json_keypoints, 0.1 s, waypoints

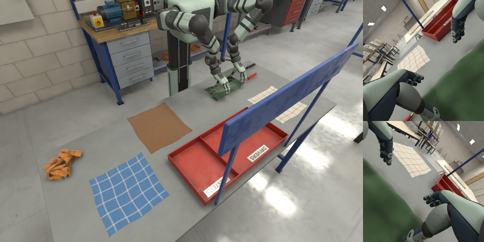R 412 -24 58, -1 10 -99, 99 12 0, 81, tips 12 -11 103, 18 89 104, 3 89 105, -11 90 103. L 389 130 57, 0 -11 -99, -99 -12 1, 81, tips 12 11 103, 18 -88 105, 3 -90 106, -11 -90 103. Base. Camera 1059 -794 770, -57 39 -72, 58 82 -1
{"right": {"points": [413.4, -35.8, 177.8, 361.9, -30.0, 58.4, 461.8, -17.6, 58.3], "thumb": [12.3, -10.7, 103.0], "index": [17.9, 89.2, 104.2], "middle": [3.1, 89.5, 105.4], "ring": [-10.9, 90.1, 102.6]}, "left": {"points": [389.1, 143.4, 176.1, 339.5, 123.8, 57.4, 439.3, 136.4, 56.3], "thumb": [12.4, 10.8, 103.1], "index": [17.6, -87.6, 104.7], "middle": [3.0, -89.6, 105.5], "ring": [-10.9, -90.1, 102.5]}, "base": [0.0, 0.0, 0.000]}

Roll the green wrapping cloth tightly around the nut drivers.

{"right": {"points": [410.5, -36.4, 149.7, 359.1, -30.0, 30.4, 459.0, -18.5, 30.4], "thumb": [12.3, -10.1, 102.8], "index": [17.8, 89.3, 104.5], "middle": [3.1, 88.7, 105.6], "ring": [-10.8, 90.0, 102.6]}, "left": {"points": [383.3, 144.2, 148.1, 335.0, 124.9, 28.8, 434.9, 136.6, 28.9], "thumb": [12.5, 10.2, 103.6], "index": [17.7, -89.6, 104.6], "middle": [3.1, -89.2, 105.4]}}
